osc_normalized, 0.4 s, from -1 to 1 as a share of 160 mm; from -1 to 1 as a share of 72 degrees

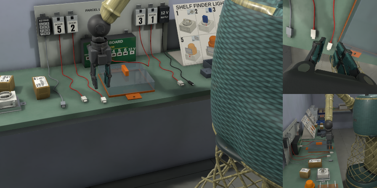R 634 214 81, 0 1 -100, -35 -94 -1, 36. Camera -577 1006 780, 68 -57 -46, -63 -77 1

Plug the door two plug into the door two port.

[0.012, -0.020, -0.176, 0.000, 0.000, 0.000, 0.55]
